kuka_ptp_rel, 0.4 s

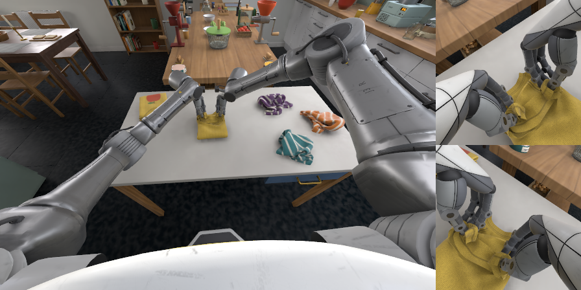R joints 94 34 -117 79 95 -29 59, 752 -72 868, -29 16 -94, 95 19 -26, 2, tips 18 44 133, 24 63 135, 6 62 135, -11 58 131. L joints 56 17 -39 71 44 -79 39, 753 27 870, -29 -15 -94, -94 22 26, 3, tips 17 -43 133, 25 -63 135, 6 -63 135, -11 -58 131. Torso joints 722. Base. Camera 132 -6 1412, 60 -5 -80, -9 -100 0

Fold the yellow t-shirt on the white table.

R: PTP_REL {A1 -3.04, A2 -1.73, A3 1.88, A4 -4.16, A5 2.11, A6 -1.08, A7 -4.10}
R: GRIP(0.0)
L: PTP_REL {A1 0.11, A2 -1.20, A3 -0.49, A4 -4.43, A5 0.56, A6 2.42, A7 -1.98}
L: GRIP(0.0)
